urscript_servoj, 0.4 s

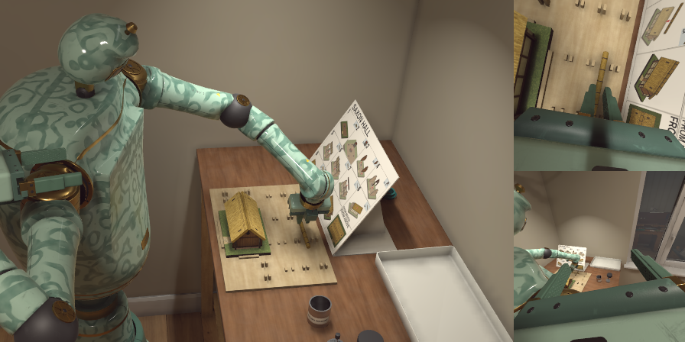R joints 86 66 55 143 -96 144 -5, 108 -296 624, 84 53 -8, 53 -82 20, 110. L joints 70 29 -100 55 95 -96 -10, 515 356 49, -11 41 -90, 96 27 0, 14. Torso joints 417. Base. Camera 500 -1187 1276, -7 82 -57, 99 11 5
servoj([1.5065, 1.1562, 0.9673, 2.5039, -1.6798, 2.5168, -0.0872]) # right
rq_move(0) # right
servoj([1.2266, 0.5057, -1.7377, 0.9576, 1.6643, -1.6737, -0.1796]) # left
rq_move(222) # left
set_torso([0.417])
set_base([0.000, 0.000, 0.0000])

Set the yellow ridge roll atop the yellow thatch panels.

servoj([1.5075, 1.1567, 0.9666, 2.5038, -1.6788, 2.5158, -0.0861]) # right
servoj([1.1877, 0.4755, -1.7334, 0.8938, 1.6287, -1.6180, -0.2206]) # left
rq_move(196) # left
set_base([0.000, 0.000, -0.0004])
